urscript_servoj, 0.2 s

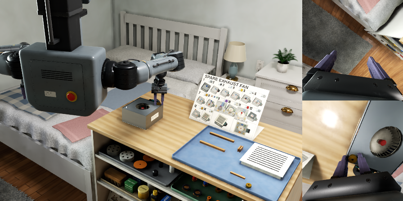R joints 88 35 -106 68 -73 5 113, 584 -296 110, 0 0 -100, -20 98 0, 32. L joints 102 83 -108 128 -84 -3 -46, 331 401 181, 1 0 -100, 0 -100 0, 94. Torso joints 492. Base. Camera -1196 -618 1004, 88 18 -44, 21 -98 2
servoj([1.5309, 0.6036, -1.8444, 1.1864, -1.2822, 0.0804, 1.9712]) # right
rq_move(168) # right
servoj([1.7720, 1.4530, -1.8837, 2.2325, -1.4624, -0.0560, -0.8011]) # left
rq_move(0) # left
set_torso([0.492])
set_base([0.000, 0.000, 0.0000])

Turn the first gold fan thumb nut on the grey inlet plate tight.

servoj([1.5445, 0.5988, -1.8719, 1.1881, -1.2678, 0.0975, 1.7921]) # right
rq_move(154) # right
